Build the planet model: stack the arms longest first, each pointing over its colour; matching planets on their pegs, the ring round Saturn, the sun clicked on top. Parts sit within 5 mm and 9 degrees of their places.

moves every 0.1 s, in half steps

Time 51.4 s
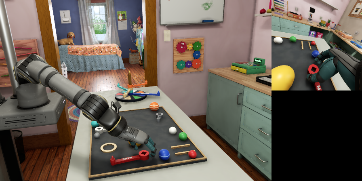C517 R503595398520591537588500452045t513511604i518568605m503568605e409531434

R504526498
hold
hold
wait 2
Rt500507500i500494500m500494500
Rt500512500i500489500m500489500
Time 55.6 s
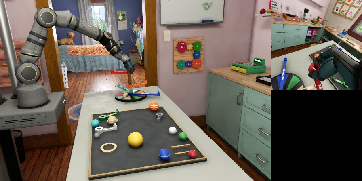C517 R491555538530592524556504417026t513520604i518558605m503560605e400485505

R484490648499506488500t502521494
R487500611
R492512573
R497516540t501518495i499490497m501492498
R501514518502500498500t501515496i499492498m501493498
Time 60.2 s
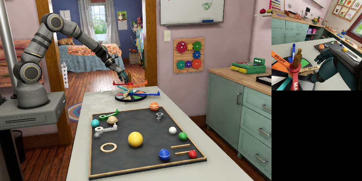C517 R480574548528594519559499419044t513511605i518568605m503568605e401489513

R475514394491432511500
R478516401489422511500
R480518405487416509500
R483518411487414507500
R486516427488426505500
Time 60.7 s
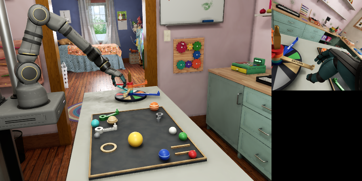C517 R475576529512597522590499456044t513511605i518568605m503568605e393481500

R489514445492440505500
R493512458494454504500
R495510466496460502500
R493510468496464502500
R496510470496464500500e497496460
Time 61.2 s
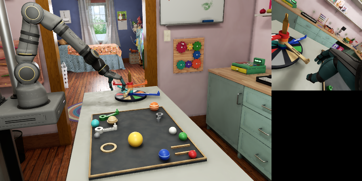C517 R472578521503598521599500488044t513511605i518568605m503568605e391480494

R496510470494466500500e500498452
R498508472494468500500e503500444
R500506474496470500500e503502440
R498506478496470500500
R500506480498472498500
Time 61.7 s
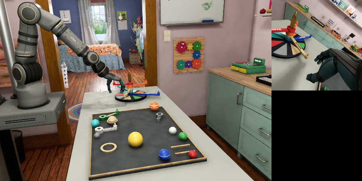C517 R471579516498598518600501508044t513511605i518568605m503568605e392480484

R500506480498472498500
R500506480498472498500
R500506478498472500500
R495510468496456500500
R490512453494428499500
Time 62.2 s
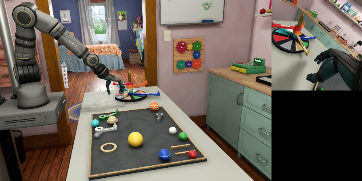C517 R469580512495599515596501527044t513511605i518568605m503568605e394484470

R486514433492398495500
R483512419491376491500e492674282
R481512411493366487500
R479516411493360487500
R473522410495356486500
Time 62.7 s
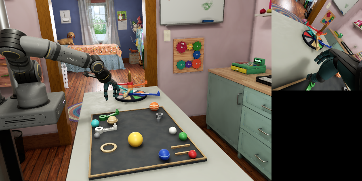C517 R466581499493600504554500584044t513511605i518568605m503568605e394512434

R468526404497356488500
R464530401499370490500
R462536399501394494500
R467540412502426496500e493544487
R477542436
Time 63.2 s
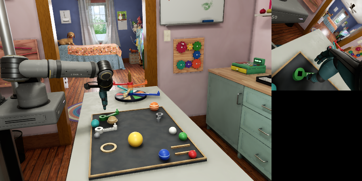C517 R459586480500600500479500598044t513511605i518568605m503568605e396530428

R487536463
R495526482
hold
hold
hold
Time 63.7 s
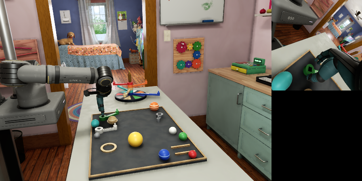C517 R457590476500600500471500596044t513511605i518568605m503568605e395533427

hold
R504508498
R504516498
R504530500
R502542500500498500500
R502542500
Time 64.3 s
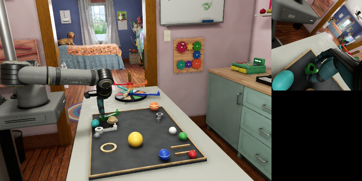C517 R457594476500600500471500596044t513511605i518568605m503568605e396534427

R502536500
hold
R502514500
R502508498
hold
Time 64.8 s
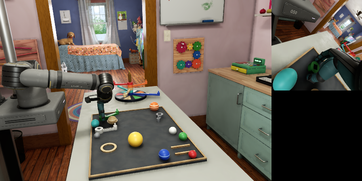C517 R457598476500600500470500595044t513511605i518568605m503568605e397536427

hold
hold
Rt500506500i500494500m500494500
Rt500512500i500489500m500489500
Rt500512500i500488500m500488500
Rt500512500i500488500m500488500
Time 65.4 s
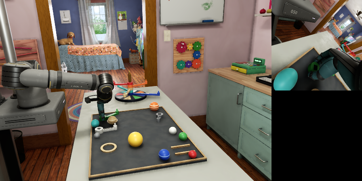C517 R457598476500600500470500595029t513518605i518559606m503560606e396536427

Rt500504499i500498499m500500499
Rt501514496i500494498m501498498
Rt502522493i499490496m501496497
Rt502522493i499487496m500494497
R504496500t502522493i499484495m500490497
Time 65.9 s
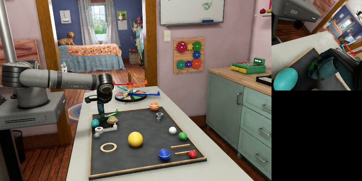C517 R457598476500600500470500595027t513520604i518559605m503560605e396536427

R504482500
R507458509502504500500
R514432529502508500500e498472504
R525412560500526500500
R536404595500550500500
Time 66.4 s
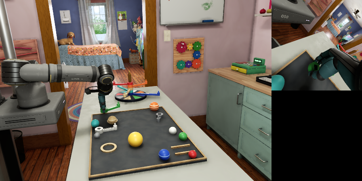C517 R459588481500600500476500597026t513520605i518559605m503559605e397532428

R546406625500576500500
R552412644502596500500
R557422654502608500500
R557428660502612500500
R557436662502616500500
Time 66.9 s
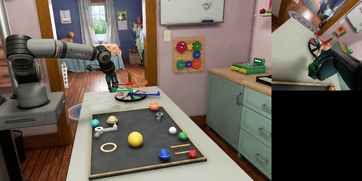C517 R468573504500600498530502595026t513520605i518559605m503559605e400513436

R558442664504616498500
R558446664504614498500e495336727
R559446660504612496500e491378732
R559440658503606494500e503428704
R561436658503598492500e526476670
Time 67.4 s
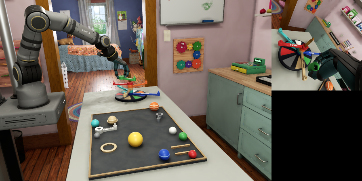C517 R479562537496600498589504546026t513520605i518558605m503559605e403487473

R559440652503584492500e546508639
R554452638501562492500e556528614
R543472613501538494500e552534590
R530492578500520496500
R520506545t500522493
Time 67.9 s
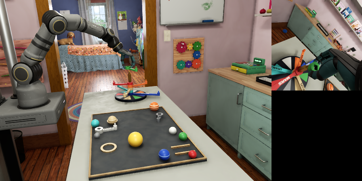C517 R487555558499600500599501515026t513520605i518558605m503559605e413491493

hold
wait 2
R504504500
hold
hold
R504514500500504498500
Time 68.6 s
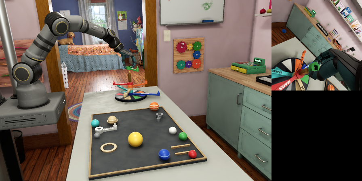C517 R488556561500600500599500514026t512520605i518558605m503559605e415492495

R504524500498510498500t503522493
R504536500498512498500
R504542500498510500500
R502544500
R502544498
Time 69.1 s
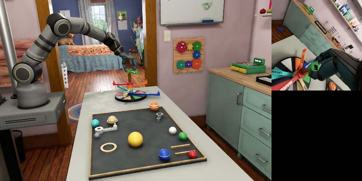C517 R489561561500600499600500508026t513520604i518558605m503559605e416494497

R502546498
R502550498
R502562498
R502568500
R502564500
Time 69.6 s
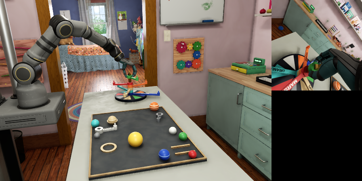C517 R488569561500600498600500508026t513520604i518558605m503559605e418496499

R502550500
hold
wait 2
R502506498
hold
hold
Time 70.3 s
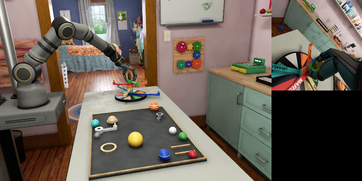C517 R488576561500600499600500508027t512520605i518558605m503559605e419497500

R502504498t502517496i500489497m501493498
Rt501506499i500496499m500497499
R502502500t500499500i500501500m500501500
Rt500499500m500501500
Rt500498500i500502500m500502500
R502500498t500498500i500502500m500502500
R502488498t500494500i500506500m500505500
R504474498t500493500i500507500m500507500
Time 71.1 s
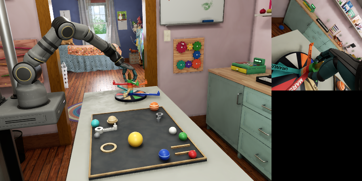C517 R488576562500600498600500508035t512516605i518563605m503563606e419497500

R504454498m500505500
R503440494t501497500e485482485
R506440473m501500500
R508452445502502500500
R512476405504506502500
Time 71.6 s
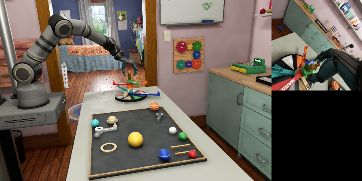C517 R489566559500600499600500508045t513510605i518568605m503568606e416494497

R513494368508510501500
R511512339516518501500
R507524321522526500500
R499532313526532500500
R491538314528534500500
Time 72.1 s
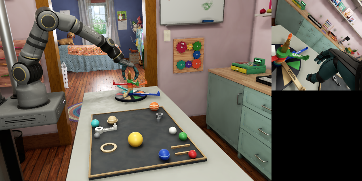C517 R490567532501600509600499497045t513510605i518568605m504568606e406486486

R483540315530536498500
R475540317530536498500
R465540318530538496500
R457540321530536494500
R449540324529536492500
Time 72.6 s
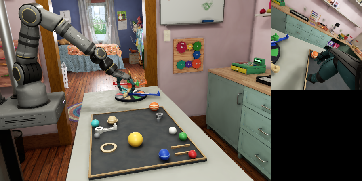C517 R486573502506597525597500476045t513510605i518568605m504568606e396482479

R442542326529536490500
R434542327527538490500e442506427
R426542330527536488500e438510425
R418544334525534488500e429518422
R413546343521528488500e423526414
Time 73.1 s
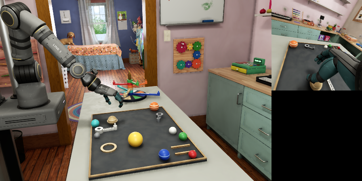C517 R472580467522589540588500452045t513510605i518568605m504568606e386484464

R416548358515520493500e419534416
R426548380510514495500e423538424
R447544414e445534444
R467540446e467524465
R486530473
